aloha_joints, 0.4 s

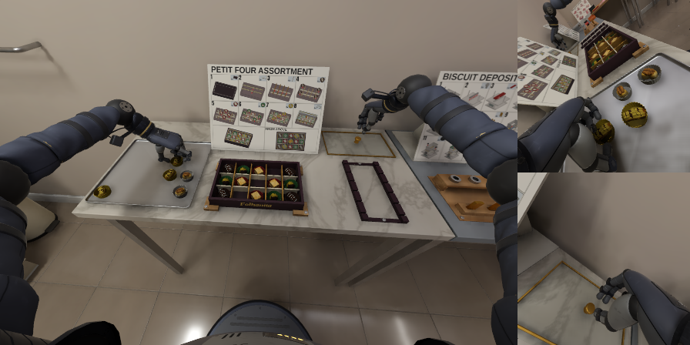R joints 84 42 -78 54 72 -58 16, 741 -377 77, 1 0 -100, 100 -3 1, 14, tips 15 32 124, 24 62 125, 7 61 125, -10 40 66, -21 39 59. L joints 82 50 -90 61 125 -75 -82, 596 322 9, 0 1 -100, -9 100 1, 29, tips 16 -17 107, 16 -78 107, 6 -44 74, -10 -40 66, -22 -39 60. Torso joints 625. Base. Head 2 48. Camera 129 3 484, 67 3 -74, 4 -100 0
[1.437, 0.870, -1.565, 1.057, 2.180, -1.304, -1.426, 0.30, 0.016, -0.017, 0.107, 0.016, -0.078, 0.107, 0.006, -0.044, 0.074, -0.010, -0.040, 0.066, -0.022, -0.039, 0.060, 1.470, 0.733, -1.365, 0.946, 1.265, -1.006, 0.273, 0.15, 0.015, 0.032, 0.124, 0.024, 0.062, 0.125, 0.007, 0.061, 0.125, -0.010, 0.040, 0.066, -0.021, 0.039, 0.059, 0.625, 0.000, 0.000, 0.000, 0.039, 0.837]

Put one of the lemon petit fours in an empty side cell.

[1.436, 0.869, -1.565, 1.056, 2.180, -1.303, -1.426, 0.25, 0.016, -0.019, 0.106, 0.016, -0.074, 0.108, 0.006, -0.044, 0.074, -0.010, -0.040, 0.066, -0.022, -0.039, 0.059, 1.470, 0.733, -1.365, 0.946, 1.265, -1.006, 0.273, 0.15, 0.015, 0.032, 0.124, 0.024, 0.062, 0.126, 0.007, 0.061, 0.125, -0.010, 0.040, 0.066, -0.021, 0.039, 0.059, 0.625, 0.000, 0.000, 0.000, 0.039, 0.837]
